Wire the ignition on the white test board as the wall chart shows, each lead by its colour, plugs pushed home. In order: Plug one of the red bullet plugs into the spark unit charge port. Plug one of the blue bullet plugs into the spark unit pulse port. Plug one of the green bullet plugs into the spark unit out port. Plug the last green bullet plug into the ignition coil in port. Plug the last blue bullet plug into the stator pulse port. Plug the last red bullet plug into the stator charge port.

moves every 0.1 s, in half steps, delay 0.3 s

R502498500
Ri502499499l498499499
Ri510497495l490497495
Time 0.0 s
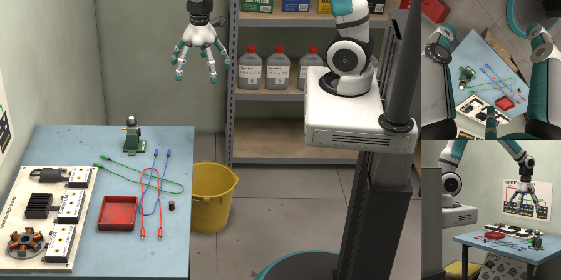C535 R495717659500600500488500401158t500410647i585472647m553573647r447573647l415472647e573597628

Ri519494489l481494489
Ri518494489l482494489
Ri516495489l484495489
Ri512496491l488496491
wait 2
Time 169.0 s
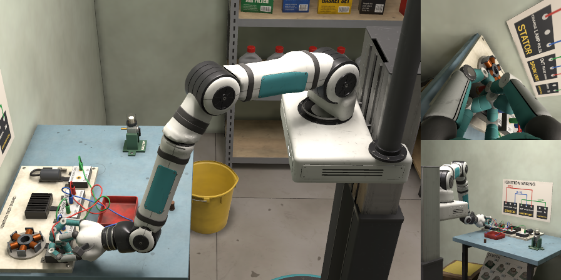C535 R404771519403523508505487599008t500496635i485505614m507513636r493516634l520507589e506666538

R502524506l498497511
Rl497496512
Rl497495512
R504514508l497494512
R504504508
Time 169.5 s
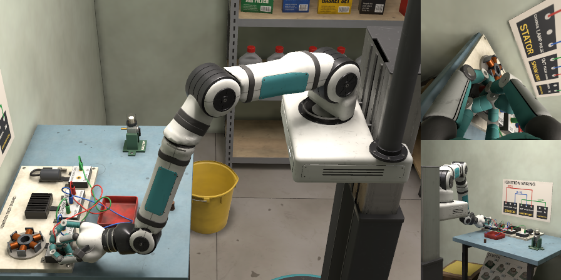C535 R404773518403524508505486599008t500498634i485504614m508512636r495517634l521507590e506667538

R504498508
R504492508
Rl498501503
Rt500516487r505488492l498501504
R504496504t500515487m496494495r506489492l497502506
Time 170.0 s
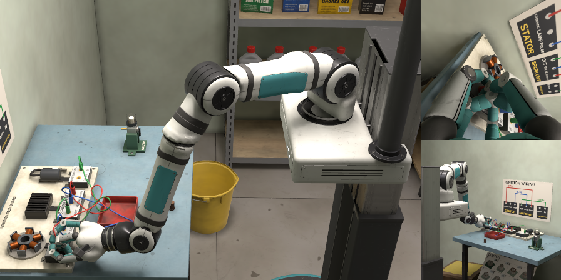C535 R404772519403525508505486599005t500497633i485502615m507510635r493516635l521506591e506665538

Ri495503489m496495495l497501510
Rt500496504m496495500r497503499l496500512
Rt500490503m505507506r495504499l496498512
Rm506508506r490506505l497496512
Rt500490503m507510507r489507506l498497507
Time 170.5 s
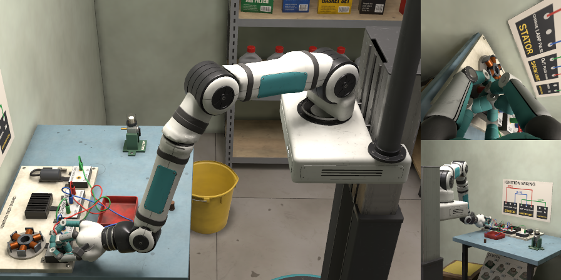C535 R404772519403524508505487599003t500499634i484504613m506508634r493516635l521508590e506665538

Rt500490502i495503489m507510506r493504505l499498504
Rt500491503m504506505r493503504l499499503
Rm504504504
Rm503503503r495500503
Rt500500501i495503489m503503503r495499503
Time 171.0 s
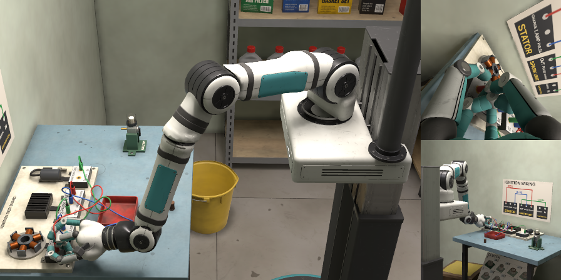C535 R404771519403524508505486599027t500483638i484504613m512517642r486523639l521508589e506665538

Rt500500501m503503503r496498503
Rt500500501r496498502
Rt500499501i494502489r496498500
Rt500499502r496498498
R506500502t500498503r496499498
R526498500r495500498
R552492498t500498502r495502498
R578480498r495503499
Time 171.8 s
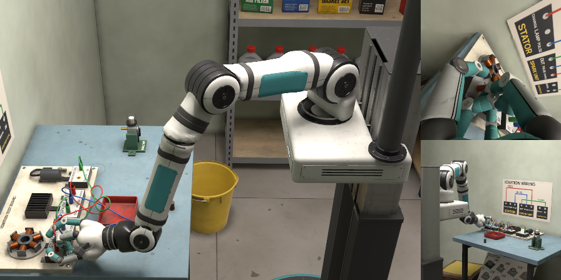C535 R404771519403524509505486599031t500480642i484504612m514520646r485522641l521508589e506665538

R590466496500500498500r499503502
R576440496504502490500t500500501r505496501
R554416496508504482500t500500502r505496502
R532402498506506472500r504495501
R518402500504508466500r504495501
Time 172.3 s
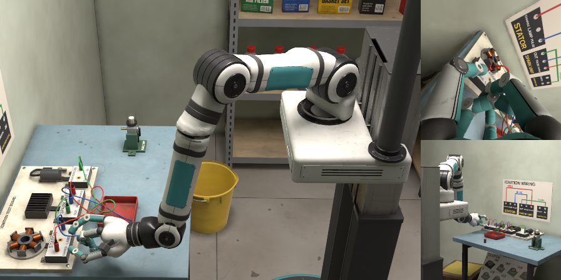C535 R422766518404526508505486599037t500478645i484504612m515521647r481524640l521508589e511656534

R510434500502504476500r503496501
R504474500r502498502
Rr500500502
Rr499501503
Rr498502503
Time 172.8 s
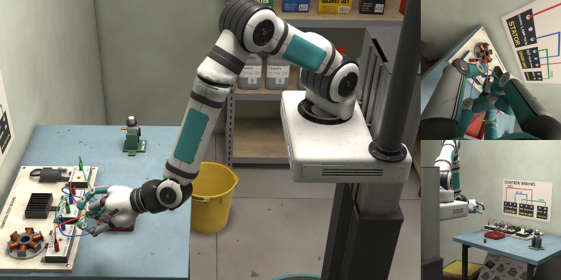C535 R429746517412546513504481598030t500478646i484504612m515521647r488517643l521508589e525628540

hold
R506476502496500494500t500499494i526492528m502502488r496505489l472490548
R508434502492500480500t500492487i586473539m504506489r495508489l411470563
R512412504488498474500t500490490i619463517m506509493r493510493l375458540
R512420504488496480500t500486499m506509502r493509502l392463507
R508446502492496490500t500487507m506508507r494508507
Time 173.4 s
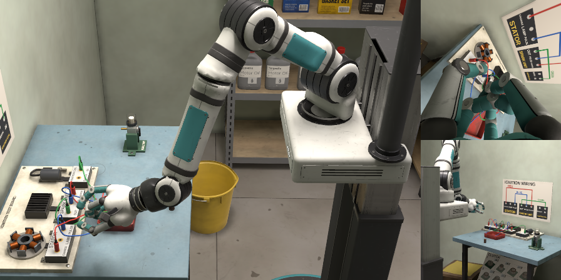C535 R429742517414550512504482598032t500478643i495500629m515520641r485520641l516506609e529621544

R504478500t500490509i519494488m505506507r494508509
Rt500488507i512496490m507509507r494509507l489497492
Rt500488504i509497493m507509504r494509504l492498493
Rt500489501m507510502r493509501l493498493
Rt500489500m507510500r493509500
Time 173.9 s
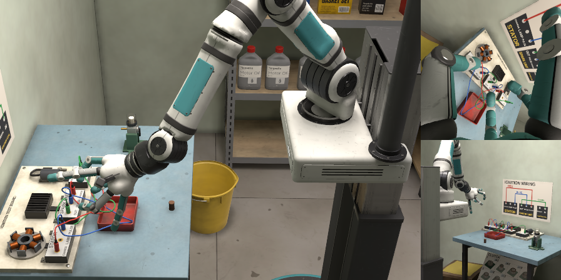C535 R431728517421561506500489599065t500460643i604466636m524532643r476533643l397466637e536612551

Rt500489500m507510500r493510500
Rt500488500m507510500r493510500
Rt500492500r495507500l500500501
Rl500500501
Rl500500501
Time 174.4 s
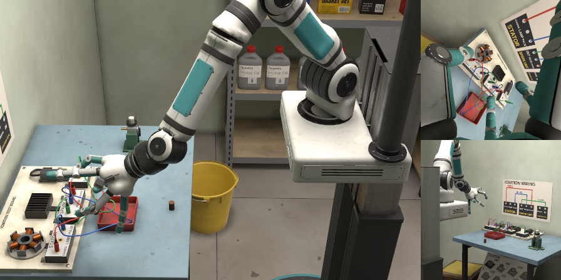C535 R431728517421561506500489599102t500441646i613463629m535548647r465548647l388464629e536612551

hold
hold
Rl499500499
hold
hold
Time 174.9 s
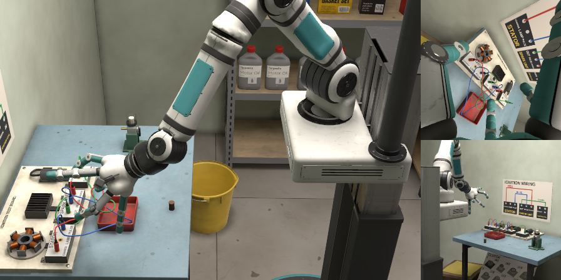C535 R431728517421561506500489599115t500435646i613463629m538553647r462553647l389464630e536612551

Rl498499498
hold
hold
Rl499500499
hold
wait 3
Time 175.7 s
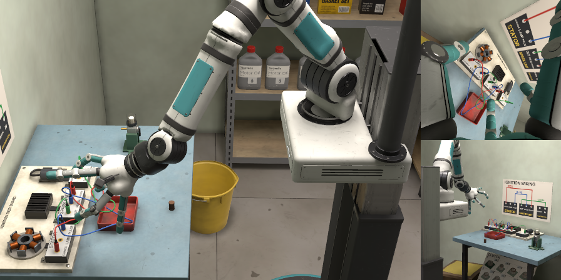C535 R431728517421561506500489599115t500435646i613463629m538553647r462553647l387463629e536612551

Rl498499498
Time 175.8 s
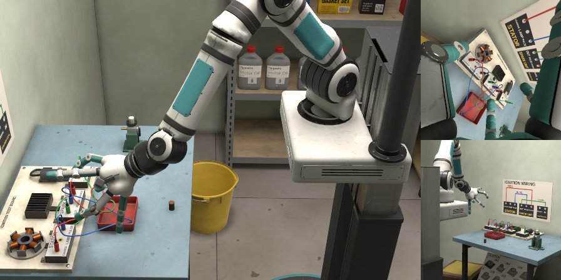C535 R431728517421561506500489599115t500435646i613463629m538553647r462553647l388464630e536612551

done
